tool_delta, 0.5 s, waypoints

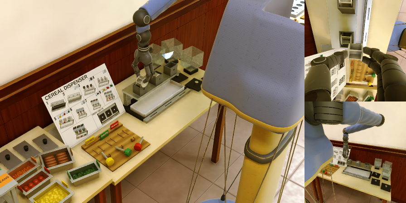R -44 1247 1888, -3 100 3, 75 5 -66, 38, tips 0 -31 176, 15 30 178, -15 30 178. Base. Camera 1522, 1 60 80, 100 -1 0

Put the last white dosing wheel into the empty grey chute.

R693473488500501499485t500514495i500486497m500489497 B500500500
